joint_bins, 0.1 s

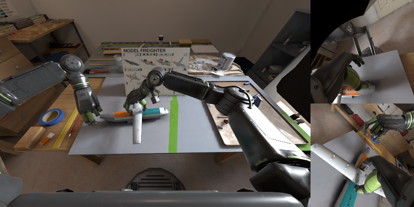R joints 76 14 -79 88 92 -63 -29, 434 98 92, 3 1 -100, -13 99 1, 59, tips 15 9 124, 24 83 125, 6 83 125, -10 41 62, -21 39 59. L joints 85 59 -82 97 122 -109 -109, 364 286 135, -1 1 -100, 90 43 0, 55, tips 15 -11 124, 23 -82 125, 6 -82 125, -10 -41 66, -22 -39 60. Torso joints 277. Base. Head 0 49. Camera 100 2 534, 65 0 -76, 0 -100 0

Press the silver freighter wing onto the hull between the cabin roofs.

129 127 129 126 130 126 128 153 128 129 128 128 128 128 128 128 128 128 128 128 128 128 128 128 128 128 128 128 128 128 148 128 128 128 128 128 128 128 128 128 128 128 128 128 128 128 128 128 128 128 128 128
